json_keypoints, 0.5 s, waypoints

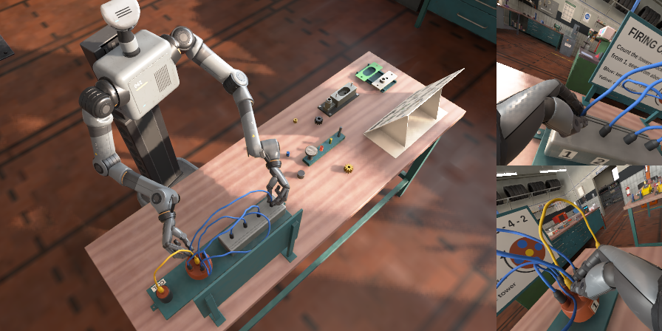R 614 -389 989, 89 11 -45, 14 -99 3, 3, tips 19 37 124, 24 54 126, 6 58 125, -13 41 63. L 736 -27 963, 11 -87 -49, -99 -14 2, 4, tips 18 -37 123, 24 -54 124, 6 -60 124, -14 -43 56. Base. Camera 1113 -617 2282, -35 42 -83, 79 61 -3
{"right": {"points": [507.5, -403.0, 1042.3, 612.5, -378.3, 988.5, 615.7, -400.6, 989.2], "thumb": [18.6, 37.2, 124.2], "index": [24.1, 54.2, 126.0], "middle": [5.6, 58.3, 124.7], "ring": [-13.3, 41.0, 62.7]}, "left": {"points": [722.6, 76.8, 1022.0, 724.0, -28.6, 963.4, 747.7, -25.4, 963.0], "thumb": [18.4, -36.6, 122.8], "index": [24.1, -53.8, 124.2], "middle": [5.6, -60.2, 124.4], "ring": [-13.5, -42.5, 56.4]}, "base": [0.0, 0.0, 0.000]}

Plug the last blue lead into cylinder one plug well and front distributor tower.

{"right": {"points": [515.3, -404.4, 1032.8, 618.3, -380.8, 975.1, 621.1, -400.6, 975.5], "thumb": [17.1, 39.7, 122.7], "index": [23.6, 51.7, 125.0], "middle": [5.6, 58.8, 124.3], "ring": [-13.3, 40.5, 64.2]}, "left": {"points": [727.7, 75.1, 1011.6, 729.7, -29.1, 951.3, 749.5, -26.4, 950.5], "thumb": [19.4, -54.6, 115.3], "index": [23.6, -46.3, 120.8], "middle": [5.6, -50.7, 119.9], "ring": [-13.5, -42.0, 58.9]}}
